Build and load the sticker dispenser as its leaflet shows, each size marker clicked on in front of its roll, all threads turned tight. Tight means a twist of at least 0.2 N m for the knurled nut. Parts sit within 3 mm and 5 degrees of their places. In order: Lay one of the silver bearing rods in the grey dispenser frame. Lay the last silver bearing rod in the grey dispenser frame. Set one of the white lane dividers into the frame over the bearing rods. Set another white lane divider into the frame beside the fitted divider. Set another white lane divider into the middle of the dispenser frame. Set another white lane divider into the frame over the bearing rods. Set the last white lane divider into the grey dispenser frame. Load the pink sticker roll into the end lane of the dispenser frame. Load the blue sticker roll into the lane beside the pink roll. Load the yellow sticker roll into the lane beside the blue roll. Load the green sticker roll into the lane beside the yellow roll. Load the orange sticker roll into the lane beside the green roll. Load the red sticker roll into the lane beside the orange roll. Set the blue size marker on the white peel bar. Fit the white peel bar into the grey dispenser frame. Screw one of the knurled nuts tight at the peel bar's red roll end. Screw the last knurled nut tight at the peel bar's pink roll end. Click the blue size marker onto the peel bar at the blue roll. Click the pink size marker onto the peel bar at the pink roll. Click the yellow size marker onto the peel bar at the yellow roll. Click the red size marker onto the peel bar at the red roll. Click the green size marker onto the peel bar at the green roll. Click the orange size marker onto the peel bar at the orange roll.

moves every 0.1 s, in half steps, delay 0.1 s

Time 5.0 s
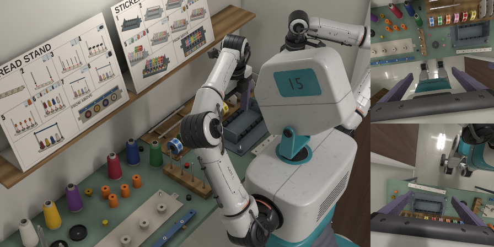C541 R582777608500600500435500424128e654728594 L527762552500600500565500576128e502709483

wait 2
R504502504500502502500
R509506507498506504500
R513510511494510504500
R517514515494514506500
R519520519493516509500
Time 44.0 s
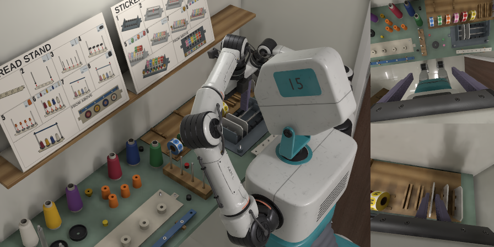C541 R547835694464588530565500576020e631780627 L527762552500600500565500576128e502709483

hold
R500500500500500500480
hold
hold
hold
R500494498
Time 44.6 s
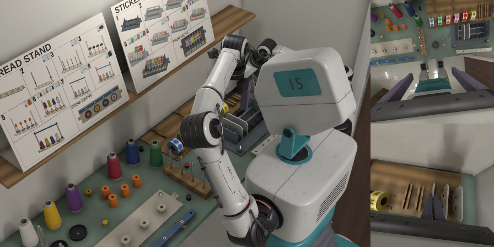C541 R547835694464588530565500576003e631780627 L527762552500600500564500576128e502709483

R499466490
R498436478
R496424450
R499430428
R499444412
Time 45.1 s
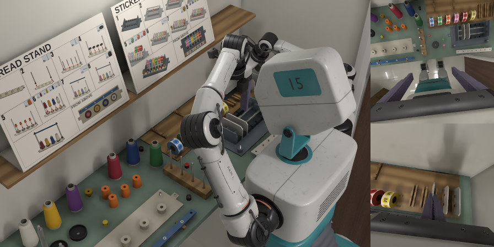C541 R547824688464588531565500576003e633777627 L527762552500600500564500576128e502709483

R499460402
R498478396
R498496392
R498510392
R498522396
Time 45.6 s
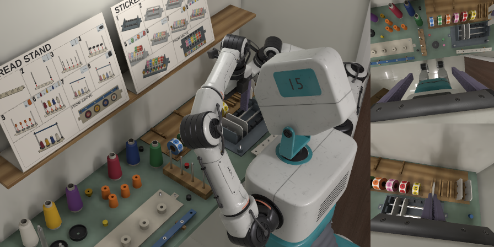C541 R546815662464588531565500576003e641775624 L527762552500600500564500576128e502709483

R497538412
R499550434
R499546464
R499534486
R500518498
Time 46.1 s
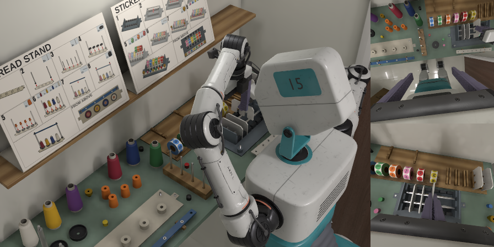C541 R546824642464588531565500576003e644777622 L527762552500600500565500576128e502709483

R500506500
hold
hold
R500500500500502500500
hold
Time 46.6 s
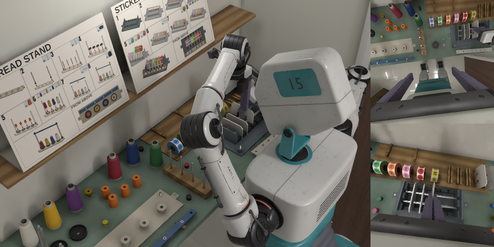C541 R546827641464588531565500576003e644777622 L527762552500600500565500576128e502709483

hold
R500516500
R500532498e504498500
R502534500
R500524500
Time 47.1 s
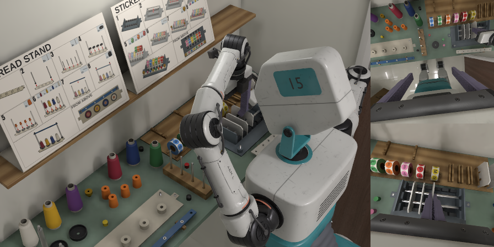C541 R546831641464588531565500576003e645777622 L527762552500600500565500576128e502709482

R500520500
R500518500
hold
hold
hold
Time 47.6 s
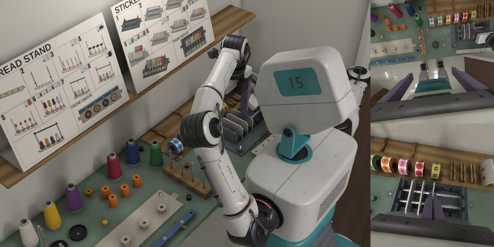C541 R546835641464588531565500576003e645778622 L527762552500600500564500576128e502708482

R500502500500500498517
hold
R500502500500500500500
hold
hold
hold
